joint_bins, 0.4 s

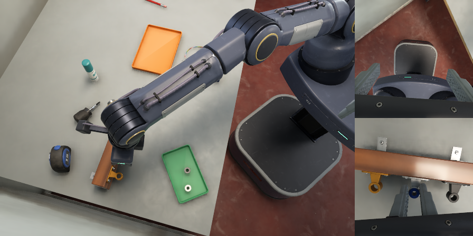R joints 2 73 -3 20 -24 78 39, 726 -281 74, 13 -11 -99, -64 -76 0, 18. L joints -45 18 -7 85 -13 90 40, 374 44 330, 0 0 -100, 0 -100 0, 110. Torso joints 477. Camera 731 -62 743, -24 -29 -93, -79 61 2

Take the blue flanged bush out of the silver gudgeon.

127 128 128 124 128 132 127 38 128 128 128 128 128 128 128 255 128
